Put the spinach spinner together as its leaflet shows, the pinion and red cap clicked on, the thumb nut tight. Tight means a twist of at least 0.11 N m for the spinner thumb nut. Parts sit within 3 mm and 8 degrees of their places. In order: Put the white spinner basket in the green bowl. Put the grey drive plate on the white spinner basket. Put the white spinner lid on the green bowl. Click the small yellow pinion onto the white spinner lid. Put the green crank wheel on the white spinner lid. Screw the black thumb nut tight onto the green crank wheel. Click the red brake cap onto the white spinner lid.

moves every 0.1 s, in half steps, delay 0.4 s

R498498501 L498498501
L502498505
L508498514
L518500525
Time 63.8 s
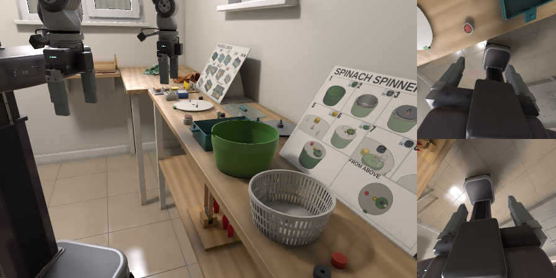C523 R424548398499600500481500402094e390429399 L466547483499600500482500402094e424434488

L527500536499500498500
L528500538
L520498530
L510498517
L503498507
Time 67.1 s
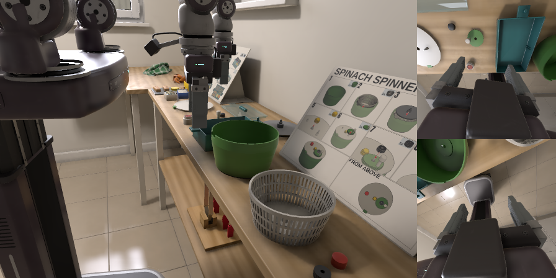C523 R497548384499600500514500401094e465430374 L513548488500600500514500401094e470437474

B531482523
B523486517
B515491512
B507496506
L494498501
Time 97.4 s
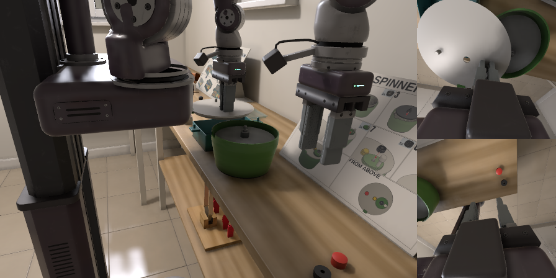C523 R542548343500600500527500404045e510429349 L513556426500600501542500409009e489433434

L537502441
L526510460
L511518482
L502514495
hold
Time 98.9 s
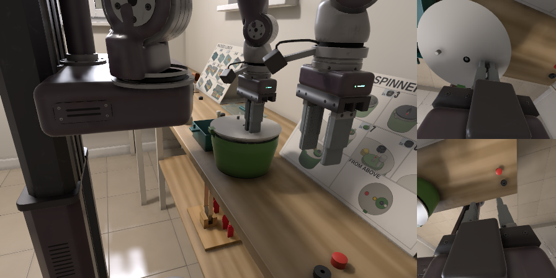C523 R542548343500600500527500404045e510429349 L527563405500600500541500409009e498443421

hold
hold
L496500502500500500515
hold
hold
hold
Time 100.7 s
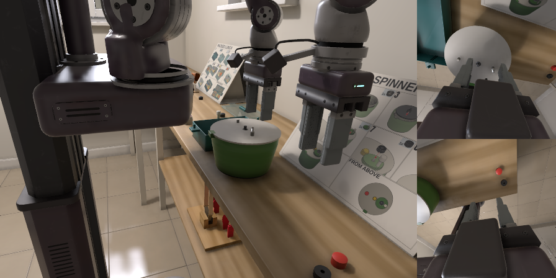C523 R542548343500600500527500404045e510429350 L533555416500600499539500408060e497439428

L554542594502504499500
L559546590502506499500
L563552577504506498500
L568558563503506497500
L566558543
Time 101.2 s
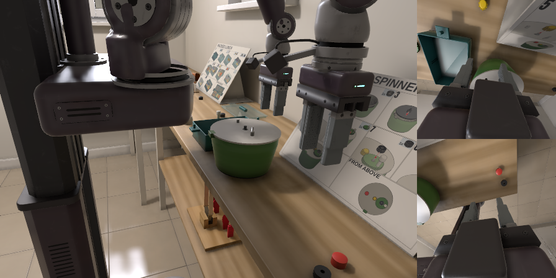C523 R542548343500600500527500404045e510429349 L548561442499600499534499406060e507446442

L557552524501504497500
L541540512
L529526506501502497500
L515512504
L503504501
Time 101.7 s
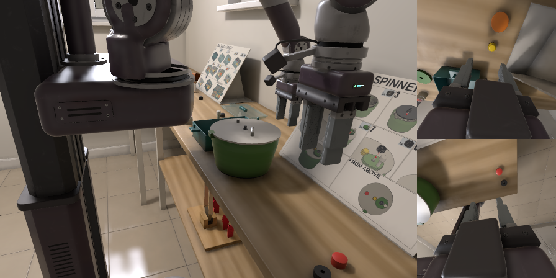C523 R543548343500600500527500404045e510429349 L565576457499600499530500405060e519464453

hold
hold
L498510495500500500482
L495522489
L494536487
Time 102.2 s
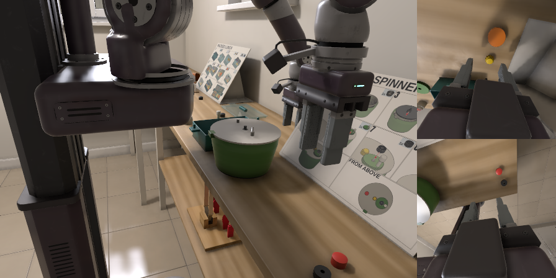C523 R542548343500600500527500404045e510429349 L571581459500600500529500404060e522473454

L494544487
L495542494
L499528498
L498514501
hold
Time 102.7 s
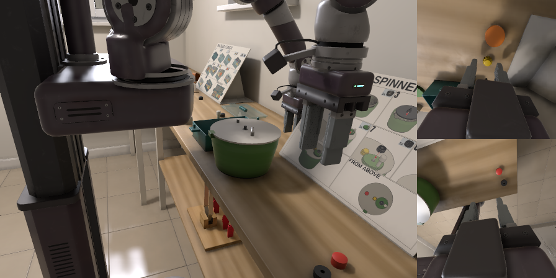C523 R542548343500600500527500404045e510429349 L570587456499600500529500404042e523476453

hold
L498496501500500500460
L498498501500500500460
L498498501500500500460
hold
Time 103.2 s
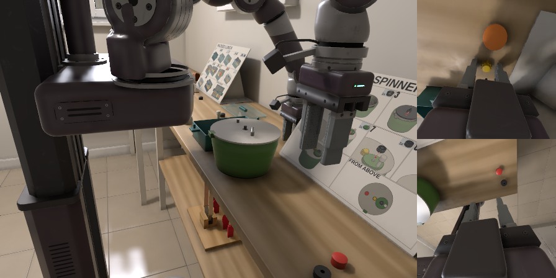C523 R542548343500600500527500404045e510429349 L570592456500600500529500404042e525482452

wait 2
L498486501
L496470502
L492448506
L485430505
L472416497500500500500
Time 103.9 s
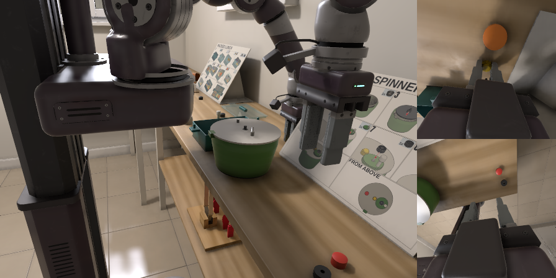C523 R542548343500600500527500404045e510429349 L570592456499600500529500404021e525482452

L457410489
L441418467
L428434449
L424452434499502503500
L422462426
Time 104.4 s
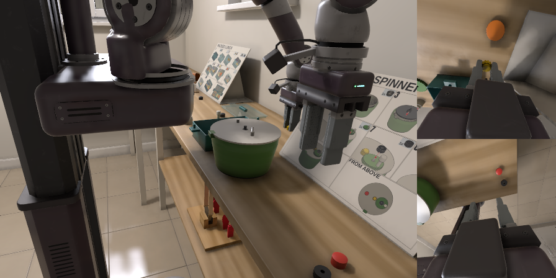C523 R542548343500600500527500404045e510429349 L567578456501600500529500404021e521468452

L420470422499502503500
L421474419
L421478419499502503500
L424482420
L433486430498502501500
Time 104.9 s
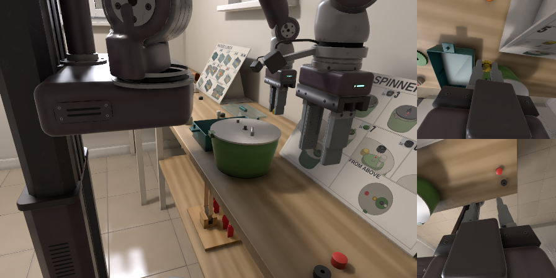C523 R542548343500600500527500404045e510429349 L550562443501600500528500404021e508448444

L443488442
L457492458
Re498500501 L471494471e492490482
L484496485
hold
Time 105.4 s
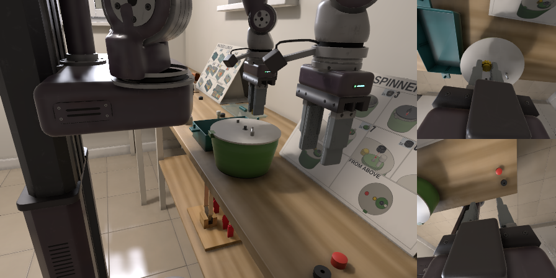C523 R542548343500600500527500404045e510429349 L530556423501600501527501404021e496439432

hold
hold
L496510502500502500500
L496522502
L499528503
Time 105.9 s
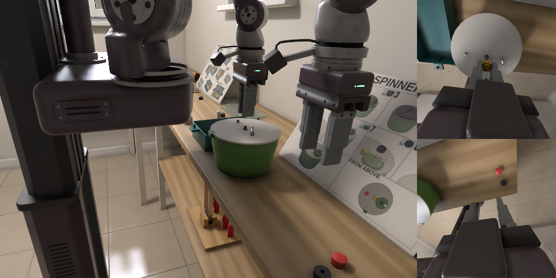C523 R542548343500600500527500404045e510429350 L524555416500600500526500404021e493436428

L501528502
L498522501500502500500
L498514501500508500500
L496506502500518500500
L496502502499528498500
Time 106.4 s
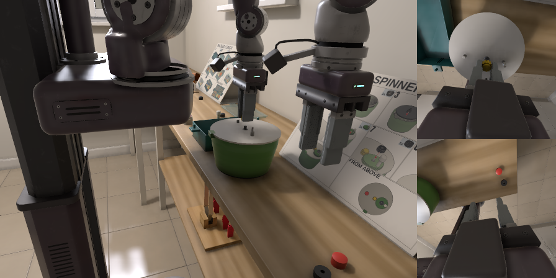C523 R542548343500600500527500404045e510429349 L524559416500600500525500403021e496439427

L496502502499534498500
L498500501500532500500
L498500501500528500500
L498500501500520500500
L496500502500510500500
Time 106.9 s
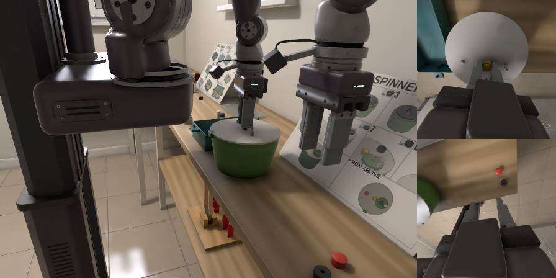C523 R542548343500600500527500404045e510429349 L524563416500600500513500401021e498442427

hold
hold
L499498503
hold
L498504501
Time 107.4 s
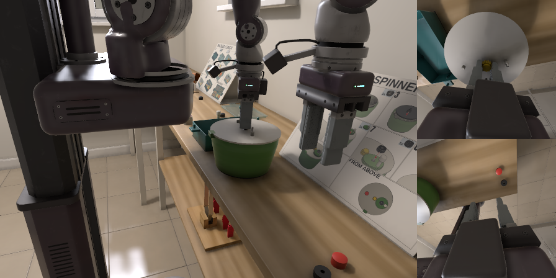C523 R542548343500600500527500404045e510429350 L524563416500600500492500400021e498442426

L498510501
L498514501
L496514502
hold
hold
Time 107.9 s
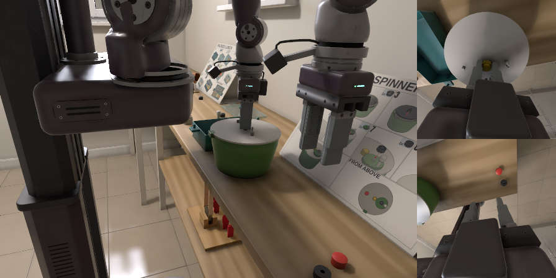C523 R542548343500600500527500404045e510429350 L524564416500600500492500400021e498442426

L496508502
L496502502
L496494502
L496490502
L498490501
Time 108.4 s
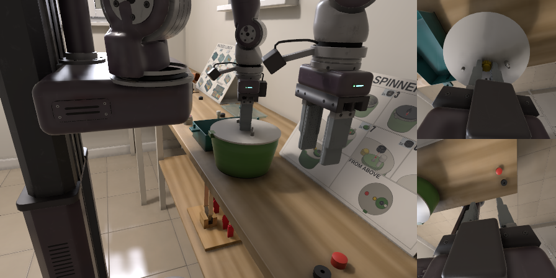C523 R542548343500600500527500404045e510429349 L524565416500600500492500400021e499443426

hold
hold
hold
L498502501
L498506501500500500515
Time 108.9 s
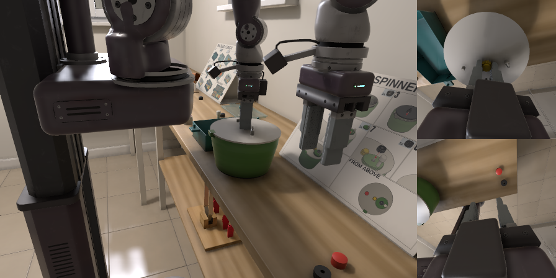C523 R542548343500600500527500404045e510429350 L524564416500600500492500400021e498442427

L496504502500500500511
L496502502
hold
hold
hold
L497486503500498500500
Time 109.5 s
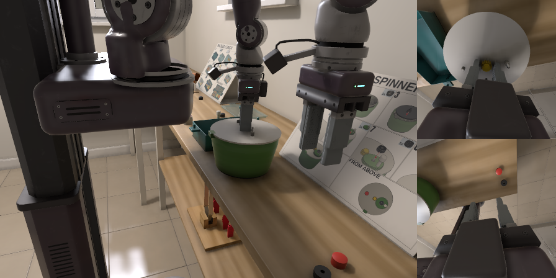C523 R542548343500600500527500404045e510429349 L524565416500600500492500400032e499443426

L498472505500494500510
L495456518500486500500
L492450535500478500500
L487462563499474498500
L481480588500470500500
L479498604501468502500
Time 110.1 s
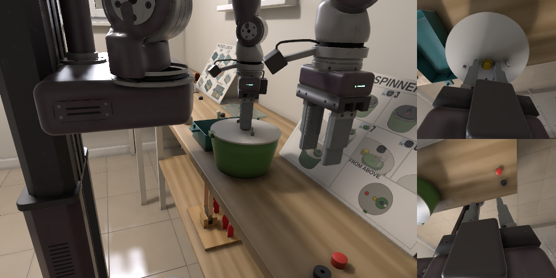C523 R543548343500600500527500404045e510429349 L524562416500600500493500400043e497441427

L481510608503468501500
L481516608502470499500
L481520608502470499500
L479524608503470501500
L480526606503472501500
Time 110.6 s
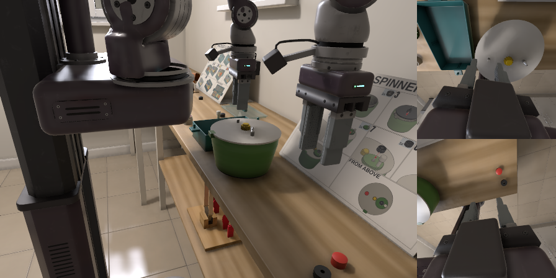C523 R542548343500600500527500404045e510429349 L521555434500600499518499402042e492434439

L481526608502470499500
L481526608504470498500
L478528607504470500500
L480530606503470501500
L481530603503472501500
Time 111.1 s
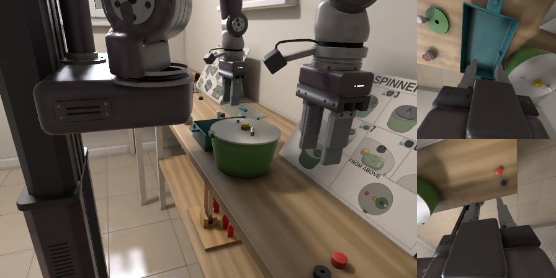C523 R542548343500600500527500404045e510429349 L517560462500600499544499410042e494437457

L481530599503472501500
L482528585503474501500
L484524571504478500500
L488518551504486498500
L492512535502490499500
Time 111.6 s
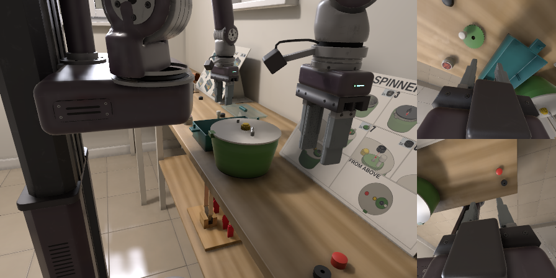C523 R542548343500600500527500404045e510429349 L513568489500600499566499425042e494445477

L495506518
hold
hold
L499498498
hold
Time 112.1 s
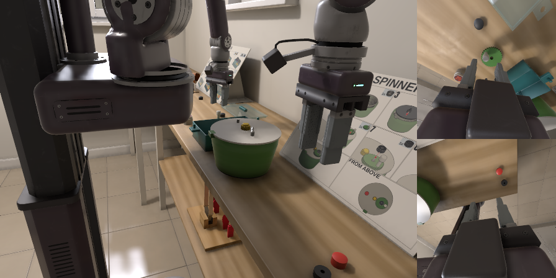C523 R542548343500600500527500404045e510429349 L510574506500600499578499438042e492452489

hold
L499498498
hold
hold
hold
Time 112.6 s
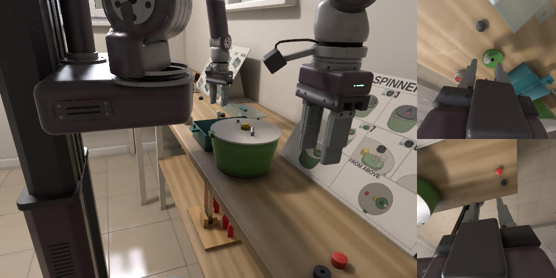C523 R542548343500600500527500404045e510429349 L510574507500600500578500438042e492452489

L498508496
L500522496
L500536496
L499544498
L499540498
L499528498
L497512499
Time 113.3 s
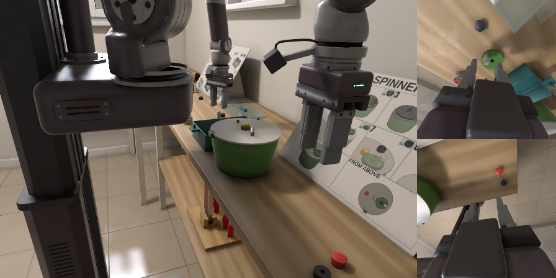C523 R542548343500600500527500404045e510429349 L511578506500600500579500438042e493454489

hold
hold
L499498498500500500460
L499498498500500500460
L499498498500500500472
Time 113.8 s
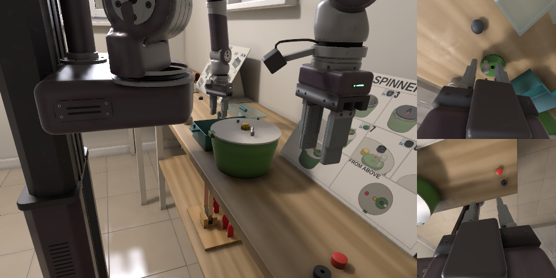C523 R542548343500600500527500404045e510429349 L511585506500600500579500438042e496461492

hold
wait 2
L497486499
L499470498500498500500
L499448494
L499432489500496500500
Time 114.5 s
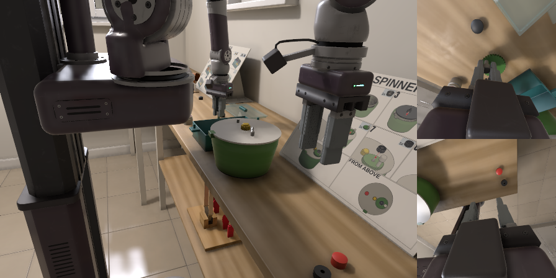C523 R542548343500600500527500404045e510429349 L511585506500600500579500438016e496461492

L502416475500494500500
L504412456500494500500
L509420432498494501500
L511438414498494501500
L514454401498492501500
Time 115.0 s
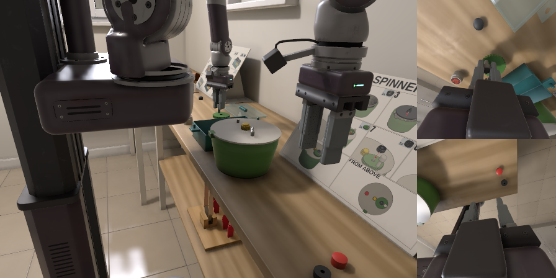C523 R542548343500600500527500404045e510429349 L511575505500600500580500440016e493452488

L515464394497492499500
L515472392496492500500
L514476390496492500500
L515480388497492499500
L515482388497492499500
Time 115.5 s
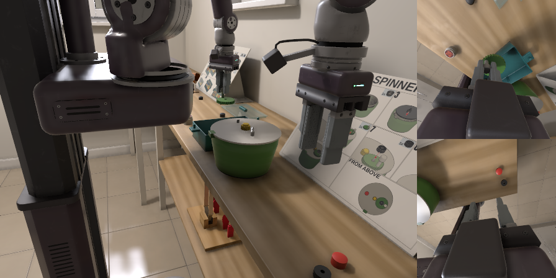C523 R542548343500600500527500404045e510429350 L514557487500600501583501445016e488436471

L516482390496492500500
L514484390496492500500
L515486388497492499500
L515488388497492499500
L515490388496494502500
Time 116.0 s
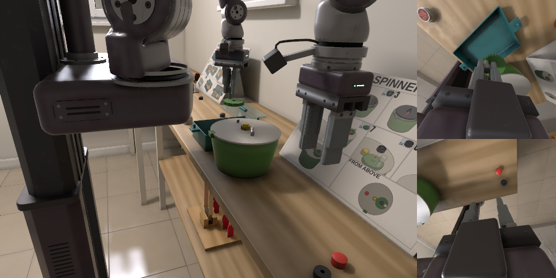C523 R542548343500600500527500404045e510429350 L518551458500600502587501451016e487431452

L513494393496494502500
L510496407496494500500
L510498421496494500500
L508500441497496499500
L505500463
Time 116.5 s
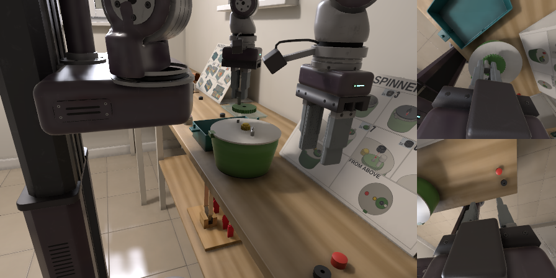C523 R542548343500600500527500404045e510429350 L522548429500600502590501457016e487430437

L501500482497498499500
hold
hold
hold
hold
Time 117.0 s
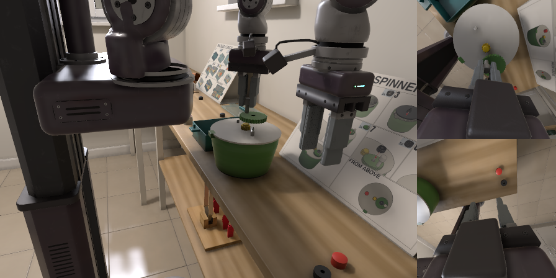C523 R542548343500600500527500404045e510429350 L524548410500600501592500461016e488433427

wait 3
L497510503
L497522503
L499524503
L499522503
L498520501
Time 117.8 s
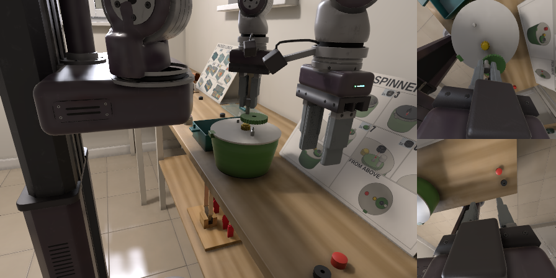C523 R542548343500600500527500404045e510429349 L524548410500600500592500462016e489433427

L498516501500502500500
L499510503500510500500
L502506504500520500500
L503502503500530500500
L504502505500534500500
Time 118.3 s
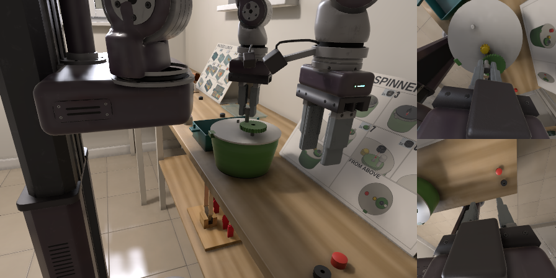C523 R542548343500600500527500404045e510429349 L524554410500600500592500462016e492436425

L502502505499534498500
L502502504499530498500
L502506504502518499500
L499512503
L498510501
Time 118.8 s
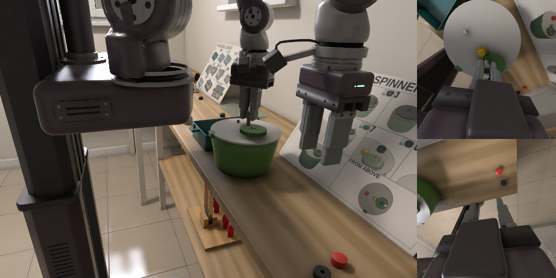C523 R542548343500600500527500404045e510429350 L525556410499600500583501444016e494438425

L498502501
hold
hold
L498498501500502500516
hold
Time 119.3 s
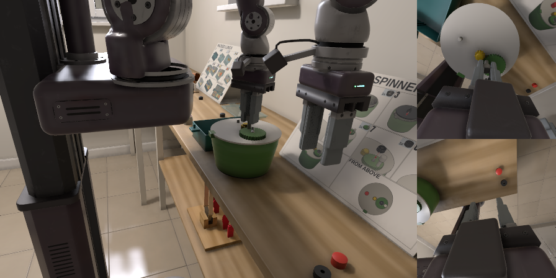C523 R542548343500600500527500404045e510429350 L526558411500600501574501433016e495440425

hold
L496500502
hold
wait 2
R498510495500494500500 L498484505
R500522487500486500500 L496470511500500500513
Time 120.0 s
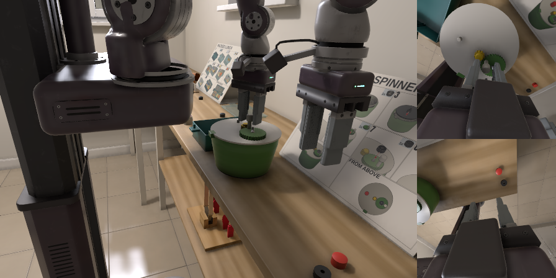C523 R542548343500600500527500404045e510429350 L526558411500600501573501432032e495440425

R501538478500478500500 L491454524
R504550470499472498500 L485446540
R504558465499466498500 L479446565
R505562463497464499500 L473458589
R504564461497462499500 L466474603500498500500
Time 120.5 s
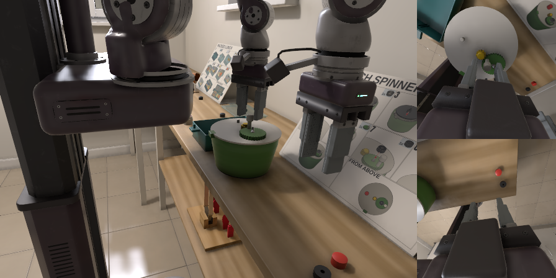C523 R543551341500600501533501406045e512431348 L526554412500600501573501432045e494438426

R504564461497462499500 L463488611
R503560463499466498500 L465500611
R504556465499468498500 L463504611
R503544472497474499500 L463508611
R500528480497482499500 L461508612
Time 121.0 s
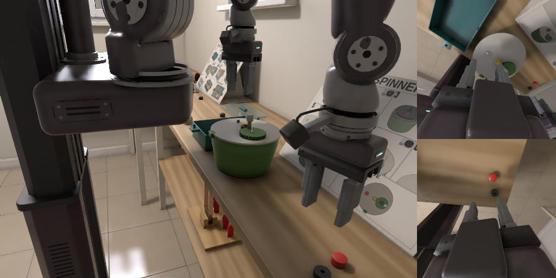C523 R544568331499600501561501421045e524443339 L520544433500600499574499433045e483428439

R500512491499490498500 L461510612
L462510610
L465510597
L471508581
L478506558
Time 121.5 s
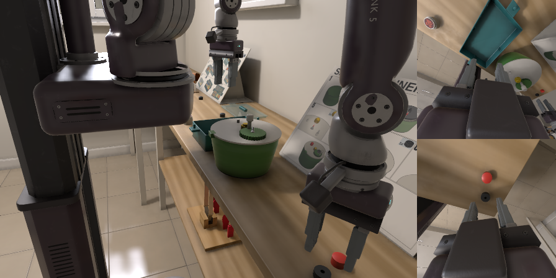C523 R545580324499600501578501437045e530455331 L511545461500600498574499433045e479426453

R497500499 L483504541
L490502522
hold
hold
hold
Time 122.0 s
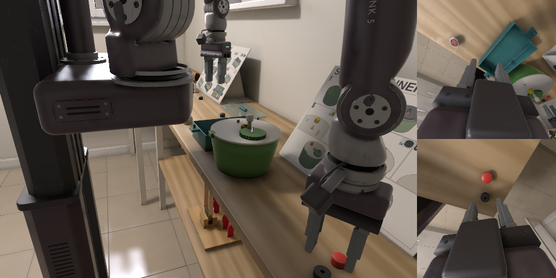C523 R545580324500600501578500438045e530455331 L505547482500600499574499433045e478428465

R496508502
R495522502
R495536504
R495542504
R496538502
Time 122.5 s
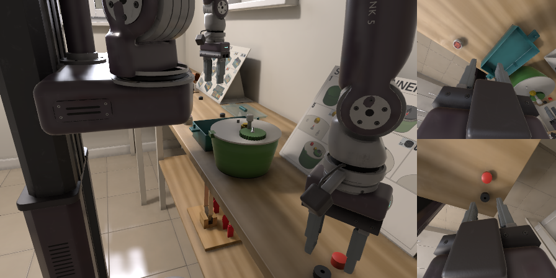C523 R545580324500600500578500438045e531455330 L504548484500600500574500433045e477429466

R498526501499500498500e504524500
R496514502e495516504 Le504500500
hold
hold
R497498499500500500460
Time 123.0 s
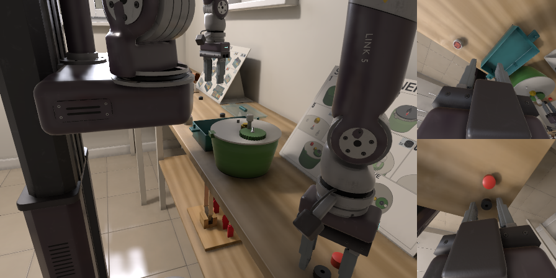C523 R545590324500600501578501438045e534463329 L505548484500600500574500433045e477429466

R499498498500500500460
R500498500500500500467 L498498501
R498498501
hold
hold
